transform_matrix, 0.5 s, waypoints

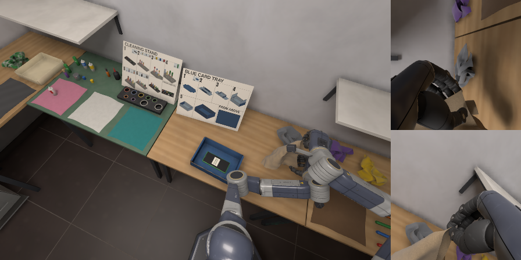R 565 4 344, 41 -5 -91, 91 -10 41, 0, tips 16 48 121, 22 56 126, 5 49 123, -12 49 122, -27 51 109. L 539 -47 160, 38 48 -79, -77 63 1, 23, tips 16 -30 124, 21 -66 125, 4 -70 125, -13 -68 121, -27 -70 109. Base. Camera 61 334 1004, 48 15 -86, 37 -93 5
right matrix: 0.114 0.905 0.409 0.565 0.993 -0.104 -0.048 0.004 -0.001 0.412 -0.911 0.344; gripper: 0.000; thumb: 0.016 0.048 0.121; index: 0.022 0.056 0.126; middle: 0.005 0.049 0.123; ring: -0.012 0.049 0.122; little: -0.027 0.051 0.109
left matrix: -0.505 -0.774 0.382 0.539 -0.607 0.633 0.481 -0.047 -0.614 0.011 -0.789 0.160; gripper: 0.023; thumb: 0.016 -0.030 0.124; index: 0.021 -0.066 0.125; middle: 0.004 -0.070 0.125; ring: -0.013 -0.068 0.121; little: -0.027 -0.070 0.109
base: 0.000 0.000 0.000

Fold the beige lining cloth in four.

right matrix: 0.114 0.906 0.409 0.565 0.993 -0.104 -0.048 0.004 -0.001 0.411 -0.911 0.344; thumb: 0.017 0.057 0.117; index: 0.020 0.044 0.121; middle: 0.005 0.048 0.123
left gripper: 0.014; thumb: 0.015 -0.031 0.124; index: 0.021 -0.062 0.125; middle: 0.004 -0.063 0.125; ring: -0.013 -0.064 0.121; little: -0.027 -0.066 0.109
